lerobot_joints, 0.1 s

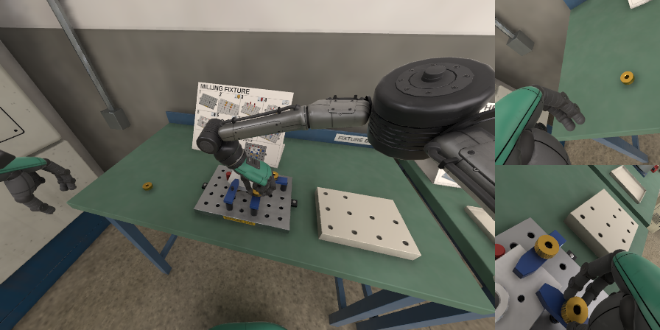R joints 109 6 -114 83 97 -106 166, 461 -41 86, 1 -1 -100, -5 -100 1, 20, tips 7 29 123, 26 61 125, 2 66 125, -10 43 56, -22 42 51. L joints 135 115 -114 132 68 -77 30, 379 421 170, 0 0 -100, -98 -18 0, 50, tips 15 -15 125, 23 -79 126, 6 -79 125, -10 -40 66, -21 -39 60. Torso joints 270. Base. Head -2 35. Camera 132 -2 472, 75 -2 -66, -3 -100 0
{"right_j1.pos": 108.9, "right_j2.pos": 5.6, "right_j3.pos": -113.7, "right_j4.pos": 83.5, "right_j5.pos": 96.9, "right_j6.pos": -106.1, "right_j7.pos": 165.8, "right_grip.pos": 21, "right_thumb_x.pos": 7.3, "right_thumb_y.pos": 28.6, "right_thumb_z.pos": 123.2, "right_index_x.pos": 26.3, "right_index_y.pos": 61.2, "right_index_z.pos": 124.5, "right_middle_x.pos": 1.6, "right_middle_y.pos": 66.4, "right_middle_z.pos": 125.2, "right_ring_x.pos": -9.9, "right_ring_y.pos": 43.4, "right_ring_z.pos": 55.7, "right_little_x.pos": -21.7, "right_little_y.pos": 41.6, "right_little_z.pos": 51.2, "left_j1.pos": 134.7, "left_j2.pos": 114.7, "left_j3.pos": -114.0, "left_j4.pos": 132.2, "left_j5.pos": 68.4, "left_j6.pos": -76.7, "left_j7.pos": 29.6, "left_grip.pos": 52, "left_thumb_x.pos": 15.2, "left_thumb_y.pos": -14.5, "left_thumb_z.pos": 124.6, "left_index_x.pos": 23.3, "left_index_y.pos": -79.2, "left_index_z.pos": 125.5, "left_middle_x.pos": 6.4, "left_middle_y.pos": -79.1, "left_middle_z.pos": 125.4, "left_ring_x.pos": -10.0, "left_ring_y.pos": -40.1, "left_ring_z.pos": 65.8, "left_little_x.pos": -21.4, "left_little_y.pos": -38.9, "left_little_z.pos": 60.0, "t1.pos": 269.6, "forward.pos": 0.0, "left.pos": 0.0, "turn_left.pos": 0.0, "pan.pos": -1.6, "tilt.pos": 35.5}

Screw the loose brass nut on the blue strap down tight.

{"right_j1.pos": 109.5, "right_j2.pos": 6.4, "right_j3.pos": -113.6, "right_j4.pos": 85.5, "right_j5.pos": 95.6, "right_j6.pos": -105.4, "right_j7.pos": 163.3, "right_grip.pos": 21, "right_thumb_x.pos": 6.3, "right_thumb_y.pos": 27.5, "right_thumb_z.pos": 123.2, "right_index_x.pos": 25.3, "right_index_y.pos": 61.7, "right_index_z.pos": 124.5, "right_middle_x.pos": 1.3, "right_middle_y.pos": 67.4, "right_middle_z.pos": 125.2, "right_ring_x.pos": -10.1, "right_ring_y.pos": 42.8, "right_ring_z.pos": 55.8, "right_little_x.pos": -21.3, "right_little_y.pos": 41.5, "right_little_z.pos": 51.2, "left_j1.pos": 134.7, "left_j2.pos": 114.8, "left_j3.pos": -113.9, "left_j4.pos": 132.4, "left_j5.pos": 68.4, "left_j6.pos": -76.7, "left_j7.pos": 29.6, "left_grip.pos": 52, "left_thumb_x.pos": 15.3, "left_thumb_y.pos": -14.4, "left_thumb_z.pos": 124.5, "left_index_x.pos": 23.3, "left_index_y.pos": -79.4, "left_index_z.pos": 125.6, "left_middle_x.pos": 6.3, "left_middle_y.pos": -79.9, "left_middle_z.pos": 125.8, "left_ring_x.pos": -10.0, "left_ring_y.pos": -40.2, "left_ring_z.pos": 65.9, "left_little_x.pos": -21.2, "left_little_y.pos": -38.9, "left_little_z.pos": 60.0, "t1.pos": 269.7, "forward.pos": 0.0, "left.pos": 0.0, "turn_left.pos": 0.0, "pan.pos": -1.6, "tilt.pos": 35.5}
